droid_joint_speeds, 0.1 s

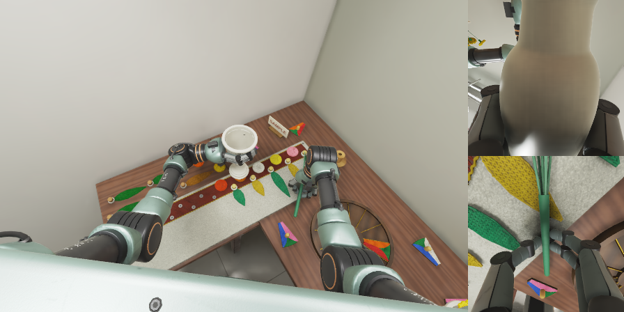R joints 17 -4 67 -3 -86 102, 503 -205 33, -2 1 -100, -19 -98 0, 11, tips 0 -15 145, 12 14 146, -12 13 147. L joints 21 -1 50 -76 84 -20, 545 2 250, 17 -96 20, 98 17 -2, 45, tips 0 35 144, 12 -24 145, -12 -30 145. Torso joints 854. Base. Camera 124 8 823, 54 6 -84, 12 -99 0

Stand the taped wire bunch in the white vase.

[0.00, 0.00, 0.00, 0.00, 0.00, 0.00, 0.94, 0.000, -0.042, 0.001, 0.000, -0.011, 0.000, 0.000, 0.030, 0.002, 0.00, 0.00, 0.00, 0.00, 0.00, 0.00, 0.76, 0.000, 0.000, 0.000, 0.000, 0.000, 0.000, 0.000, 0.000, 0.000, 0.000, 0.000, 0.000, 0.00]
